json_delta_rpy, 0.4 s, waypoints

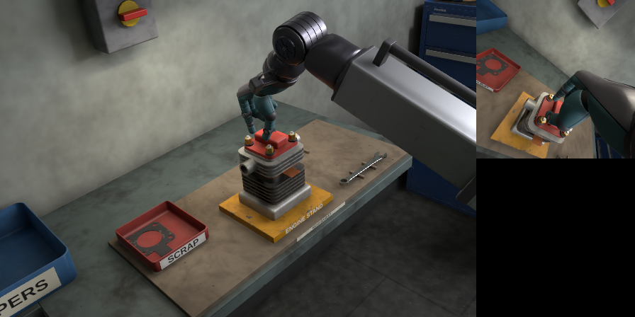R 740 250 220, 0 -1 -100, 99 16 0, 10, tips 15 27 122, 15 68 123, 7 36 87, -8 32 78, -18 32 70. Base. Camera 30 644 658, 77 -37 -52, -49 -86 -11

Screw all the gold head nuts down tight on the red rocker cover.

{"arm": {"position": {"x": 31.2, "y": 6.5, "z": -8.4}, "rotation": {"roll": 0.1, "pitch": 0.3, "yaw": 26.6}, "thumb": {"thumb_x": -0.3, "thumb_y": -0.2, "thumb_z": 0.4}, "index": {"index_x": 0.3, "index_y": 0.8, "index_z": 0.4}, "middle": {"middle_x": 0.0, "middle_y": 0.1, "middle_z": 0.2}, "ring": {"ring_x": 0.0, "ring_y": -0.1, "ring_z": -0.4}, "little": {"little_x": 0.2, "little_y": 0.2, "little_z": 0.6}}}
